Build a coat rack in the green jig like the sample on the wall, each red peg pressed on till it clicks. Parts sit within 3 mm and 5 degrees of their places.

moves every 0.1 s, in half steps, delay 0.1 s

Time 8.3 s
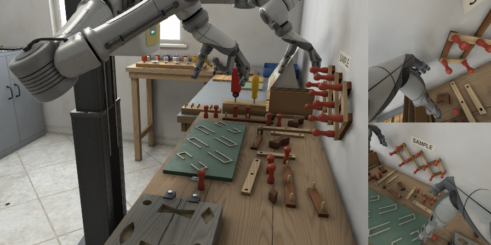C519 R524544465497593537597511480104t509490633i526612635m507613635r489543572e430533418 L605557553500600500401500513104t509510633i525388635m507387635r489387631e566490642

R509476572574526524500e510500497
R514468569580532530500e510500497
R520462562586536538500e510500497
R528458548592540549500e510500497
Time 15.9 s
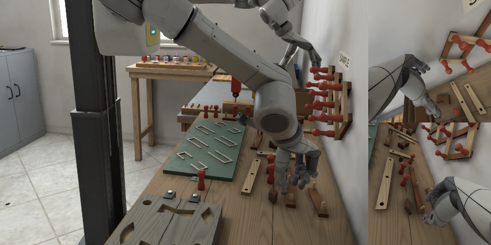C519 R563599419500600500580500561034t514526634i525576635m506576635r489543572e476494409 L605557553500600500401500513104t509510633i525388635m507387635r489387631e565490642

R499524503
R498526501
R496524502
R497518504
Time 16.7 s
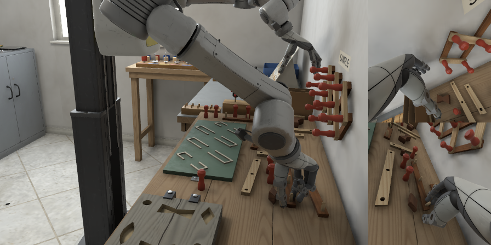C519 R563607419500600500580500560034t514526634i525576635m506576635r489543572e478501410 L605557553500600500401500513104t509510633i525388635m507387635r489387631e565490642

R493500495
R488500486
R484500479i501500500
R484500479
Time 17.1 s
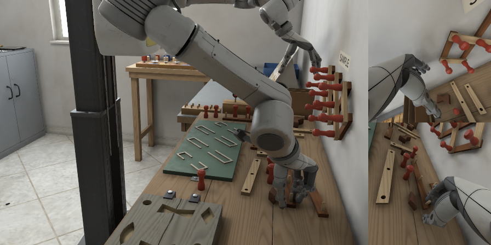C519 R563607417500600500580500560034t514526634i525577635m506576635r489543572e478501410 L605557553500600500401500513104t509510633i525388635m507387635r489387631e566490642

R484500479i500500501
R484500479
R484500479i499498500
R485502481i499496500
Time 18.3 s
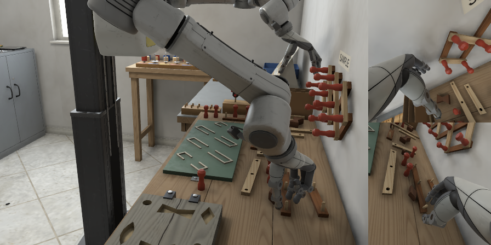C519 R559603411500600500580500560033t514525634i525574635m506576635r489543572e473497409 L605557553500600500401500513104t509510633i525388635m507387635r489387631e566490643

R508488536499538498500
R505492527501526497500
R502498521502518499500
R500498518500516500500e478528493
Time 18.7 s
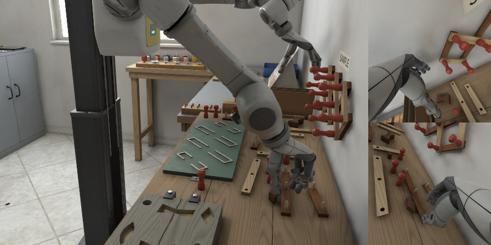C519 R561600418500600500592500539034t514525634i525575635m506576635r489543572e476487409 L605557553500600500401500513104t509510633i525388635m507387635r489387631e565490642

R502496517500516500500e435572485 Le502502499
R493498508497520499500e437570488 Le502504499
R496496509499520498500e466550496
R503496519499522498500
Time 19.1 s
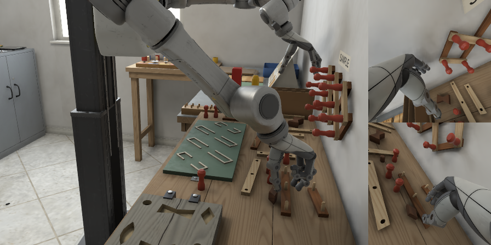C519 R561600421499600500596501528034t514525634i525576635m506576635r489543572e469494408 L605557553500600500401500513104t509510633i525388635m507387635r489387631e566490643

R507502530500538500500
R510500540499552498500
R510500544499556498500
R510498544499550498500
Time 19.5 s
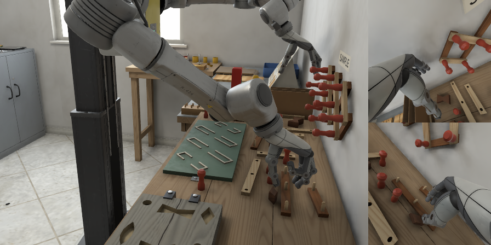C519 R563600426499600500600501507034t514525634i525576635m506576635r489543572e462507408 L605557553500600500401500513104t509510633i525388635m507387635r489387631e565490643

R509500538499530498500
R509502529499512498500
R504502516
hold
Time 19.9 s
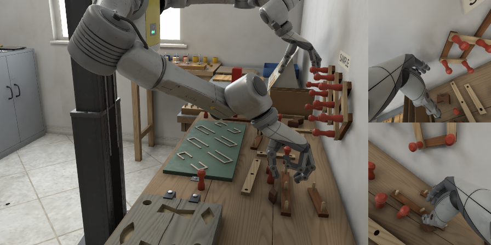C519 R565600434500600500598500478034t514525634i525576635m506576635r489543572e462518410 L605557553500600500401500513104t509510633i525388635m507387635r489387631e566490642

hold
R498500501500504500500
R498506501500508500500
R498518501
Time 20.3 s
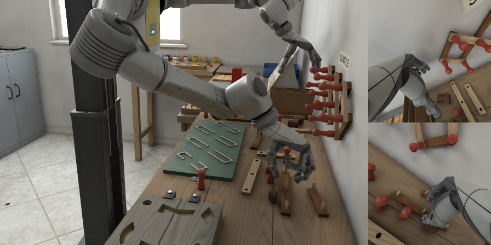C519 R566601435500600500597500476034t514525634i525576635m506576635r489543572e463518410 L605557553500600500401500513104t509510633i525388635m507387635r489387631e566490642

R498530501
R498536501
R496534502
R497524504
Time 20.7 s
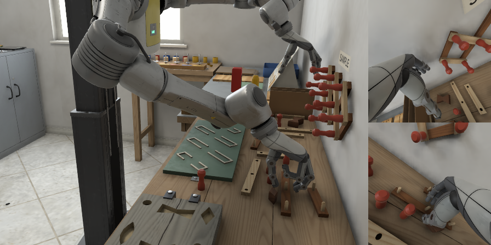C519 R566606435500600500597500474034t514525634i525576635m506576635r489543572e463523412 L605557553500600500401500513104t509510633i525388635m507387635r489387631e566490642

R499512503
R498504501
Ri501501500
hold
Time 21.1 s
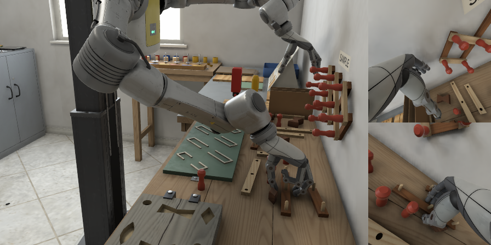C519 R566610435500600500597500474034t514525634i525575635m506576635r489543572e463526413 L605557553500600500401500513104t509510633i525388635m507387635r489387631e566490642

Ri501501500
Ri500499500m500499500
Rt501504500i500496500m500496500
Rt501507500i500492500m500492500
Rt502511500i500489500m500490500
Rt502511500i500489500m500489500
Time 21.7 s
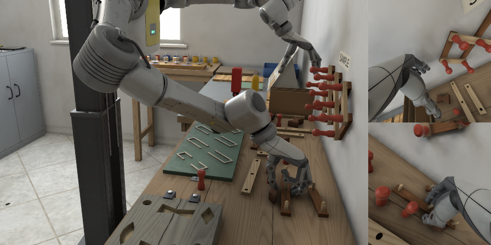C519 R566610435500600500597500474030t515526634i526572635m506572635r489543572e463526413 L605557553500600500401500513104t509510633i525388635m507387635r489387631e566490642

Rt502512500i500495500m500496500
Rt500502499i499499500m501500500
Rt501507498i499498499m500499499r500500499
Rt501511496i499495498m500496498r500500497
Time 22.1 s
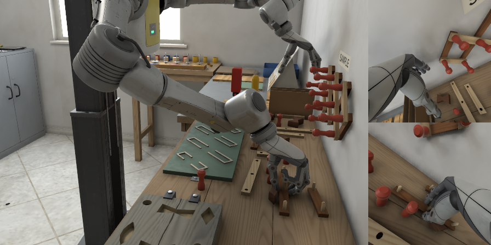C519 R565610435500600500597500474020t515530635i526565636m507566636r489543572e463526413 L605557553500600500401500513104t509510633i525388635m507387635r489387631e566490642

Rt501513496i499495498m500495498
R499502503t501513497m500496498r500500497
R498494501t501513497i499494498m500495498r500500497
R498484501t501513497r500500497
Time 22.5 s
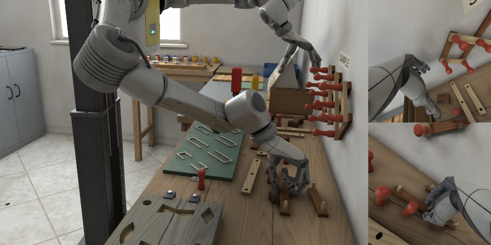C519 R565610435500600500597500474018t515531634i526565635m507565635r489544568e463526413 L605557553500600500401500513104t509510633i525388635m507387635r489387631e566491642

R498472501t501513497m499494498r500500497
R499460503500500500500t501513497r500501497
R499444503500498500500t501512497r500501497
R499428503500494500500t501513497r500501497
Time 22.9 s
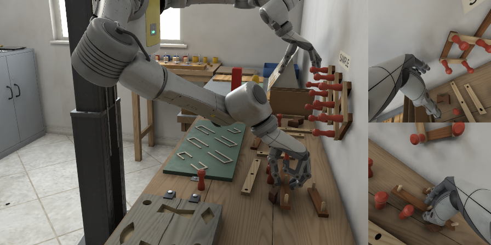C519 R566604434500600500597500475017t515531634i526565635m506565635r489544564e463523412 L605557553500600500401500513104t509510633i525388635m507387635r489387631e566490642

R497408504500488500500t501513497r500501497
R494396510500484500500t501513497
R484394534500482500500t501513497r500501499
R474406562500480500500t501513497r500501499
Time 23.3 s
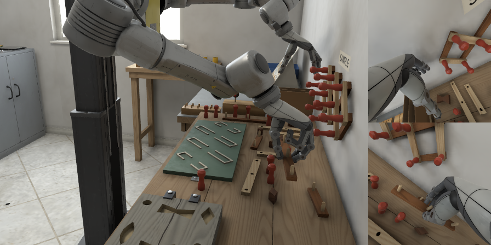C519 R565584436500600500599500483017t515531634i526565635m506565635r489545561e461508408 L605557553500600500401500513104t509510633i525388635m507387635r489387631e566490642

R464442590501478502500t501513497
R457480607501476502500t501513497
R454508613500474500500t501513497e511528503
R453524616500472500500t501513497 L498498501
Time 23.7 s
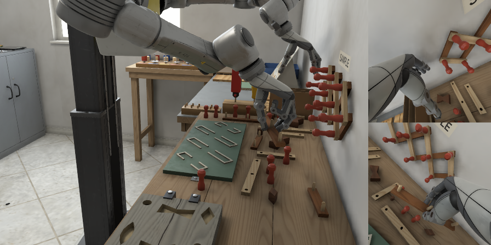C519 R557574455500600500600500500017t515531635i526565635m506565635r489546560e460500407 L605557553500600500401500513104t509510633i525388635m507387635r489387631e566490642

R453528616501472502500t501513497
R452528614501474502500t501513497
R452526614501474502500t501513497
R456524609500474500500t501513497
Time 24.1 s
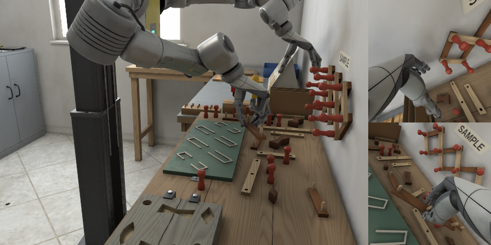C519 R547581479500600499598500520017t515531635i526565635m506565635r489546560e463512409 L605557553500600500401500513104t509510633i525388635m507387635r489387631e566490642

R467518586502480499500t501513496e533548519
R478512561503488501500t501513496e561478504
R483510545501490502500t501513496e587426497
R482508539500490500500t500512497e588422503
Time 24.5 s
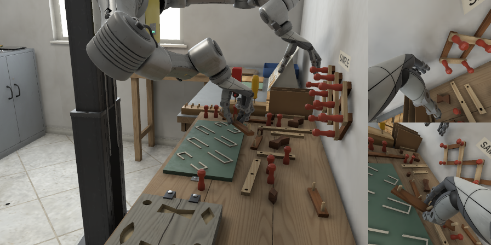C519 R541585496501600500595500532017t515531634i526565635m506565635r489546560e471520412 L605557553500600500401500513104t509510633i525388635m507387635r489387631e566490642

R482508539501492502500t500512497e578444510
R474514557501490502500t500512497e589468523
R463522583501484502500t500513497e606496541
R463530592501482502500t500513497e595532551
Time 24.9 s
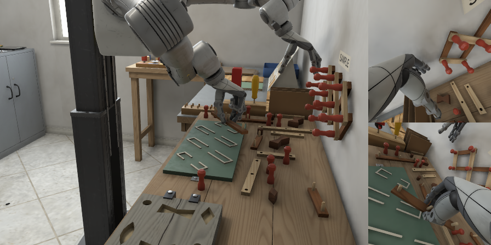C519 R537587504501600500592500538017t515531634i526565635m506565635r489546560e489509414 L605557553500600500401500513104t509510633i525388635m507387635r489387631e566490642

R466538586501484502500t500513497e570558551
R472544567500488500500t500513497e546562544
R479546545500490500500t500513497
R487540527t500513497
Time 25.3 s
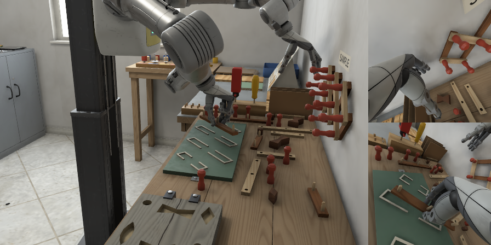C519 R530595522500600500587500548017t515531634i526565635m506565635r489546560e504519425 L605557553500600500401500513104t509510633i525388635m507387635r489387631e566490642

R491534514t500513497
R497520506500498500500t500513497
R499508503t500513496
R498500501t500513496
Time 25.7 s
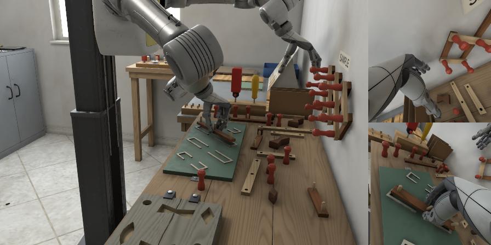C519 R528603525500600500586500551017t515531635i526565635m506565635r489546560e505526428 L605557553500600500401500513104t509510633i525388635m507387635r489387631e566490642

Rt500513496
Rt500512497i499494499
Rt500512497
Rt500512497
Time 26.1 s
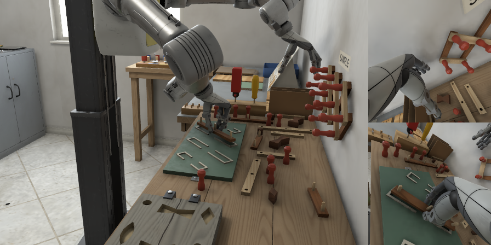C519 R528603525500600500586500551017t515531634i526565636m506565635r489546560e505526428 L605557553500600500401500513104t509510633i525388635m507387635r489387631e566490642

R500500500t500512497i499494498
Rt500512497
Rt500512497
Rt500512497
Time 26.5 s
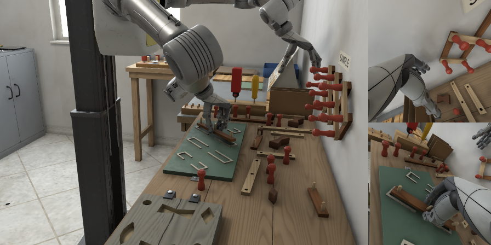C519 R528603525500600500586500551017t515531634i526565636m506565635r489546560e505526428 L605557553500600500401500513104t509510633i525388635m507387635r489387631e566490642

Rt500512497
Rt500512497
R498502501504502498500t500512497
R500508500505502497500t500512497
R500510500t500512497
R499508503t500512497
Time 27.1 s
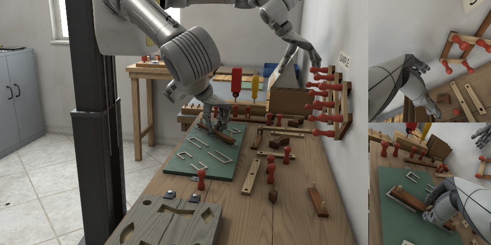C519 R529604525501600502586498551017t515531634i526565636m506565635r489546560e503527427 L605557553500600500401500513104t509510633i525388635m507387635r489387631e566490642

R499506503t499512497
R498506501t499512497
R496504502t499512497
R495502503t499512497
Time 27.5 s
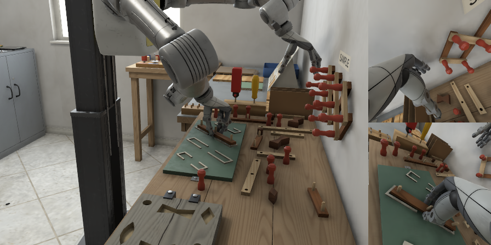C519 R529606525501600502586498551017t515531634i526564636m506565635r489546560e503528428 L605557553500600500401500513104t509510633i525388635m507387635r489387631e566490642

R495500503t499513497
R495500503t499513497
R495500503t499513496
R495500503t499512496
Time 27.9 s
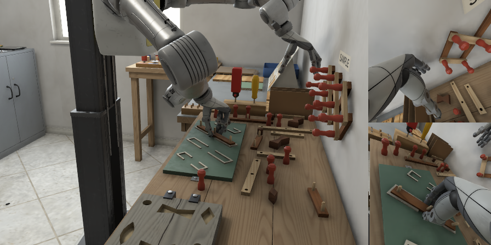C519 R528606525501600502586498551017t515531634i526564636m506565635r489546560e502529428 L605557553500600500401500513104t509510633i525388635m507387635r489387631e566490642

R496500502t499512497m500494497
R500500500t499512497
Rt499512497
Rt499512497
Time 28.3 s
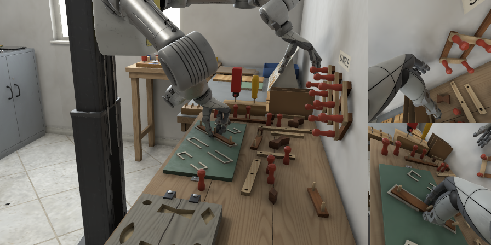C519 R528607525501600502586498551017t515531634i526565636m507565635r489546560e502529428 L605557553500600500401500513104t509510633i525388635m507387635r489387631e566490642

Rt499512497
Rt499512497
Rt499512497
Rt499512497 Lr500503500
Rt499512497 Lr499526500
Rt499512497 Li501500500r499558481
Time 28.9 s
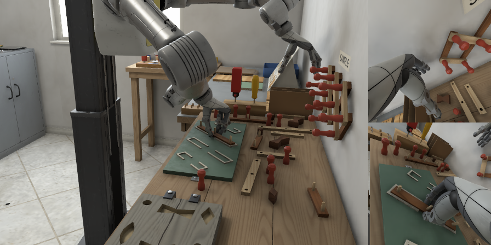C519 R528607525501600502586498551017t515531634i526565636m507565635r489546560e502529428 L605557553500600500401500513104t509510633i525388635m507387635r489387631e566490642

Rt499512497 Lr500562454
Rt499512497 Lr501538446
Rt499512497 Lr502513464
Rt499512497
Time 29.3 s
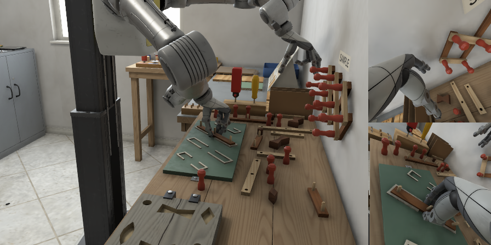C519 R528607525501600502586498551017t515531634i526565636m507565635r489546560e502529428 L605557553500600500401500513104t509510633i526388635m507387635r488452599e566490642

Rt499512497 Lr501501493
Rt499508498i499496498m500496498 Lr500499495
R499500503t500502500i500499500m500499500
Rt500499500i500501500m500501500
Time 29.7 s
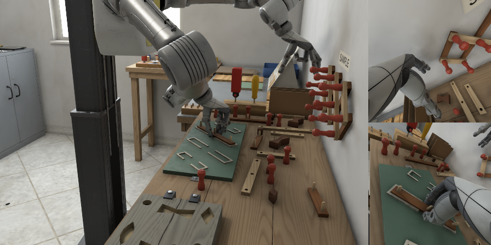C519 R528607525501600502586498551017t515531634i526565636m507565635r489546560e502529428 L605557553500600500401500513104t509510633i526388635m507387635r490457573e566490642

hold
R498502501t500499500i500501500m500501500
Rt500499500i500501500
Rt499496500i500503500m500503500
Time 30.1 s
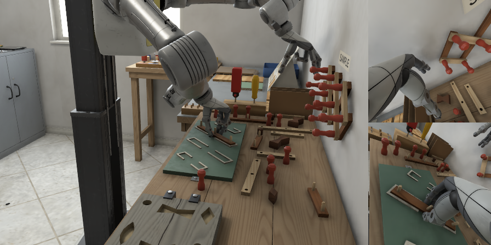C519 R528607526501600502586498551020t515530634i526566636m507567635r489546560e502529428 L605557553500600500401500513104t509510633i526388635m507387635r489456571e566490642

Rt499492500i500508500m500508500r500499504
Rt498487500i500512500m500511500r500499506
Rt497483500i500512500m500512500r500499506
Rt498485500r500499506
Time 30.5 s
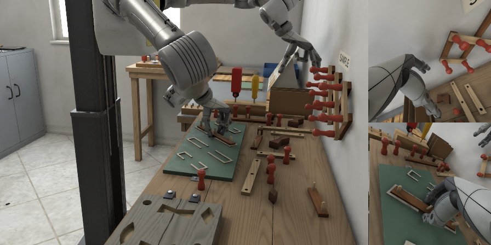C519 R529607526501600502586498551032t514525634i526574636m507574635r489545563e502529428 L605557553500600500401500513104t509510633i526388635m507387635r489456571e566490642

Rt498488500r500499505
R496496502r500499504e507490501 L498494501
R498484501t499496500e507478501 L498482501e501486497
R498466501t501503500e503464501 L496464502e501468497
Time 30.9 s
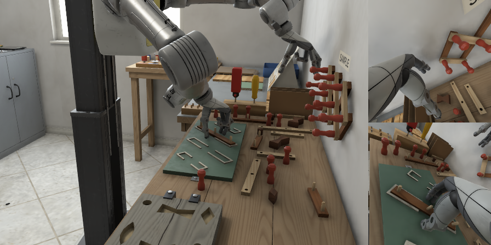C519 R528607525501600502586498551055t512511634i526582636m507582635r489544570e503529428 L605557553500600500401500513104t509510633i526388635m507387635r489456571e566490642

R496450502t501508500e502454499 L496450502e500456500
R496442502t501509500e502450499 L496442502e500452500
R498450501t501507500e502452499 L496450502e500458500
R500456500e503454501 L499454503e501458497
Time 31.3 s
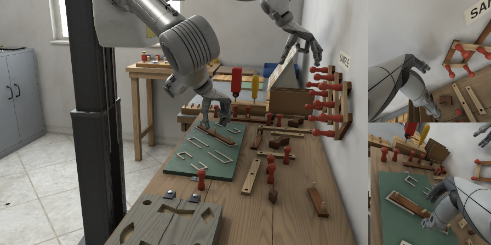C519 R528597526501600502586498551050t513516634i526582636m507582635r489544571e503520428 L605547553500600500401500513104t509510633i526388635m507387635r489456571e566481642

R498460501e503456501 L499460503e501462497
R498468501e501462502 L498466501e501466497
R499482503e501476502 Le501482497
hold
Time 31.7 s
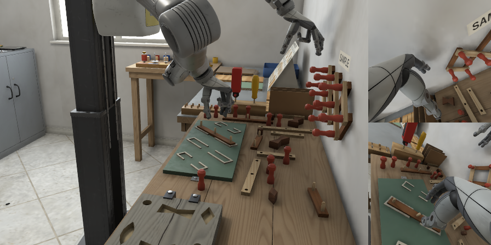C519 R528589525501600502586498551046t514520634i526582636m507582635r489544571e503511428 L605539553500600500401500513104t509510633i526388635m507387635r489456571e566472642

hold
R498498501
R498498501 L499496503
R496496502 L496496502t500497501i500502501m500501500
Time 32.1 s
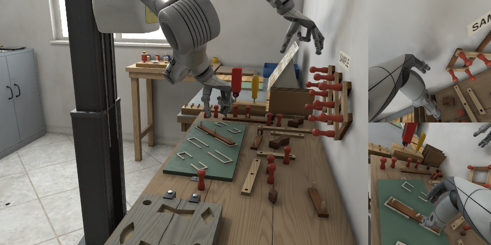C519 R528588525501600502586498551046t514520634i526582636m507582635r489544571e503510428 L605539553500600500401500513104t509510633i526388635m507387635r489456571e566472642

R498484501 L488490504t501493501i500506501m500505500
R499468498 L480484506t502490501i500509501m500508500
R502450487 L469484510t502490500i500508499m500510500
R505438475 L457488514t501491499i500503498m500511500
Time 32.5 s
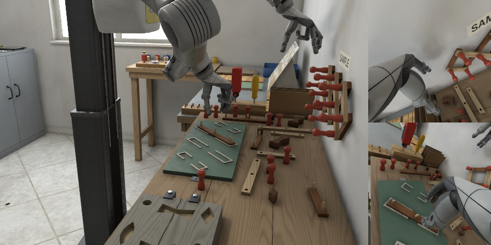C519 R529585525501600502586498551046t514520634i526582636m507582635r489544571e503508427 L603537554500600500401500513093t510503634i525397637m506392635r489456571e565471643

R514436450e481412460 L447492515t501491500m500511500
R522442422498500501500 L440494516t501496500i500503499m500505500
R528458399 L440498516t501496500i500504500m500505500
R531476388 L442502515i500505500m500504500
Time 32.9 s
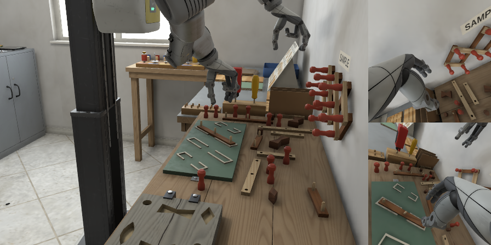C519 R532572514501600502586498551046t514520634i526582636m507582635r489544571e498491419 L593535557500600500401500513074t512492634i525401635m506405635r489456571e564469646

R534488382498500501500 L450504513i500505500
R536492381e437424479 L461506512t500499500i500504500
R535492384e448434487 L472510511t500493500m500503500
R534494389498500501500 L481512508t500499500m501500500
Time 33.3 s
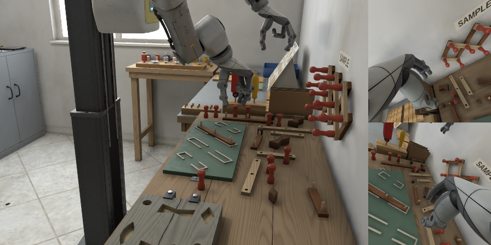C519 R539569489501600501586499551046t514520634i526582636m507582635r489544571e481473410 L582536559500600500401500513066t512490634i525407635m506408635r489456571e564469648

R528496399 L489508506t500501500i500501500
R524498410
R521498425 Lm500499500
R516502441
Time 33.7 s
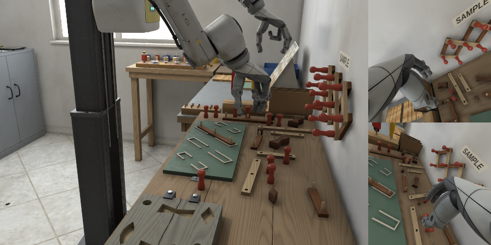C519 R546568469500600501586500551046t514520634i526582636m507582635r489544571e473464409 L580538560500600500401500513064t512489634i525408636m507409635r489456571e564470648

R511506460
R506510474
R502508487
hold
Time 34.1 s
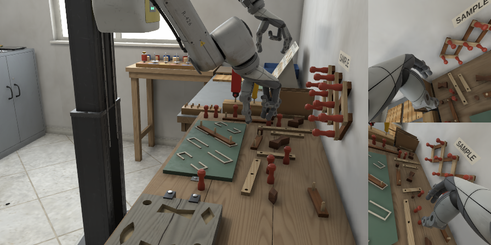C519 R549570457500600501586500551046t514520634i526582636m507582635r489544571e471463409 L580538560500600500401500513065t512490634i525408636m507408635r489456571e564470648

hold
hold
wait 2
R498498505
hold
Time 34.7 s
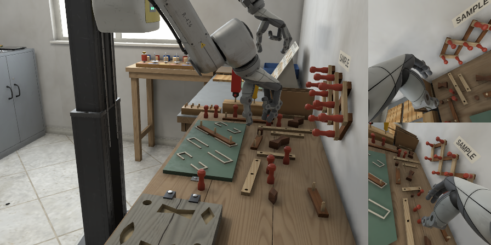C519 R550570456500600500586500551046t514520634i526582636m507582635r489544571e471463409 L580538560500600500401500513065t512490634i525408636m507408635r489456571e564470649

hold
hold
L496500502
L491504496496500505500
L479512486490498512500e503510496
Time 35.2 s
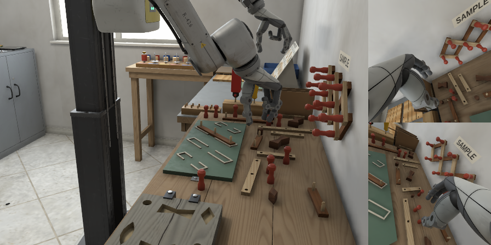C519 R550570457500600500586500551046t514520634i526582636m507582635r489544571e472463409 L580538559500600500401500513065t512490634i525408636m507408635r489456571e564470648

L465520473484494520500e503516494
L450528461477492528500e503518489
L436532448471488538500e504522486
L423532437465480548500e504530482
